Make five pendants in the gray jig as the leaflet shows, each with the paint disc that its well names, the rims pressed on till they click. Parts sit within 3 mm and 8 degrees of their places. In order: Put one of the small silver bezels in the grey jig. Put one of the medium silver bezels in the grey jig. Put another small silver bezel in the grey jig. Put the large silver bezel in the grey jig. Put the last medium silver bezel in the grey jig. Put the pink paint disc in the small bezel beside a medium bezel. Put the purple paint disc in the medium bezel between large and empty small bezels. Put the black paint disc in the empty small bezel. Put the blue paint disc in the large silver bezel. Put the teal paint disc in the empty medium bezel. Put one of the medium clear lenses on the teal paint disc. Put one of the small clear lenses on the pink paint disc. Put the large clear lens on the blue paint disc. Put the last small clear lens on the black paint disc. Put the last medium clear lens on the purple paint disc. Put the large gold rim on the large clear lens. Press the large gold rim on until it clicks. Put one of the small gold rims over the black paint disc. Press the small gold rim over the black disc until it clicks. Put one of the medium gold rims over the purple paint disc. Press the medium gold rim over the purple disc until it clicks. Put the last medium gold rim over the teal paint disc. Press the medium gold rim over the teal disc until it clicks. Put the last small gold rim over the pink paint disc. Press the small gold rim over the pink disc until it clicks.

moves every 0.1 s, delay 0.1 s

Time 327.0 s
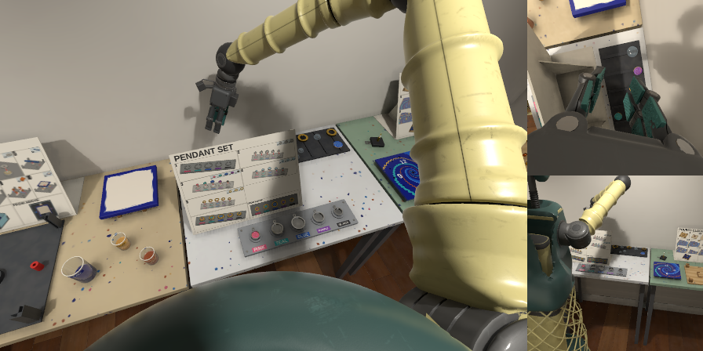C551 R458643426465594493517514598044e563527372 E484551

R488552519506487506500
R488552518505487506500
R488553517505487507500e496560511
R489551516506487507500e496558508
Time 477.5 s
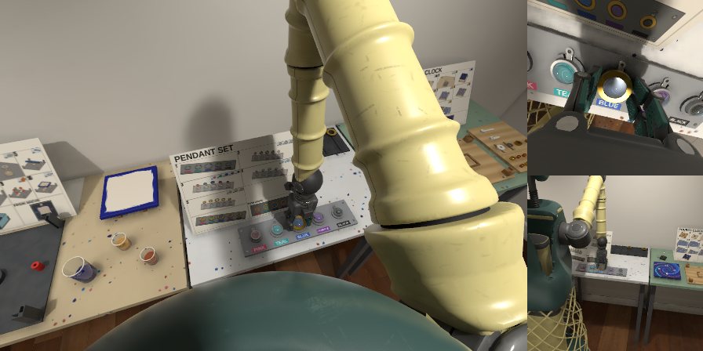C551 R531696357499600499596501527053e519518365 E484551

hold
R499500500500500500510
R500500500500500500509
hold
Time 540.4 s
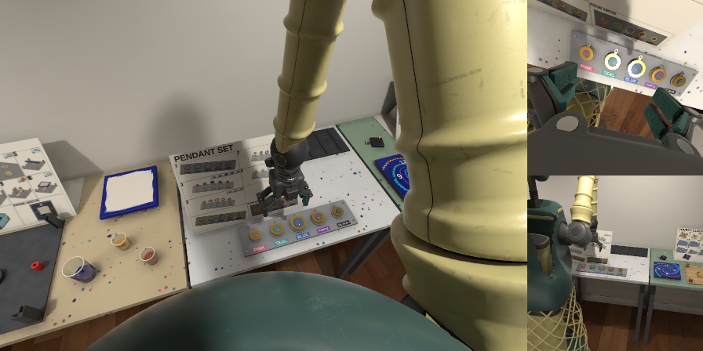C551 R514657350500600500596500527112e523480337 E484551

done
